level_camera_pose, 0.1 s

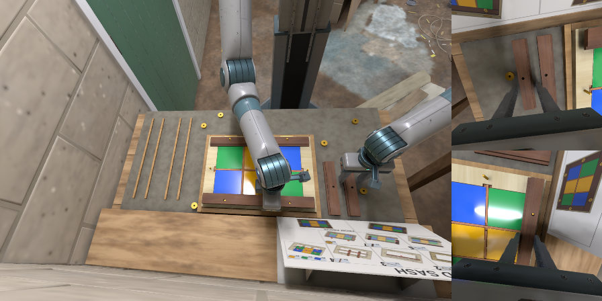R 40 805 211, 0 100 -1, -8 -1 -100, 37. L 325 835 282, 0 100 1, -100 0 8, 50. Base. Camera 881, -12 89 45, 99 13 0
R510701303500600499492499400037 L581709321500600501400500508050 B500500500

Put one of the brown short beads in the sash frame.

R510704303500600499492499400027 L581711320500600500400500508050
